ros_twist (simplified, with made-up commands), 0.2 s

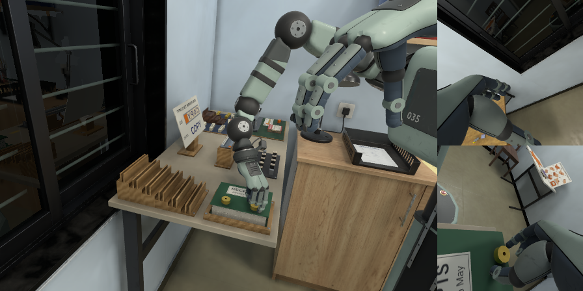R 440 -110 887, 1 0 -100, -30 95 0, 22, tips 13 15 104, 12 63 105, 5 37 62, -9 34 55. L 493 242 1245, 0 0 -100, -100 0 0, 81, tips 13 10 103, 18 -89 104, 3 -89 105, -11 -90 102. Base. Camera 661 472 1315, -17 -90 -40, -99 15 8

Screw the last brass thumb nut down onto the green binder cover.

right_twist: {linear: {x: -0.002, y: -0.001, z: 0.001}, angular: {x: 0.01, y: -0.01, z: 2.26}}
right_gripper: {position: 0.022}
right_thumb: {thumb_x: 0.000, thumb_y: 0.000, thumb_z: 0.000}
right_index: {index_x: 0.000, index_y: 0.000, index_z: 0.000}
right_middle: {middle_x: 0.000, middle_y: 0.000, middle_z: 0.000}
right_ring: {ring_x: 0.000, ring_y: 0.000, ring_z: 0.000}
left_twist: {linear: {x: 0.000, y: 0.002, z: 0.000}, angular: {x: 0.00, y: 0.00, z: 0.00}}
left_gripper: {position: 0.081}
left_thumb: {thumb_x: 0.000, thumb_y: 0.000, thumb_z: 0.000}
left_index: {index_x: 0.000, index_y: 0.000, index_z: 0.000}
left_middle: {middle_x: 0.000, middle_y: 0.000, middle_z: 0.000}
left_ring: {ring_x: 0.000, ring_y: 0.000, ring_z: 0.000}
cmd_vel: {linear: {x: 0.000, y: 0.000}, angular: {z: 0.00}}
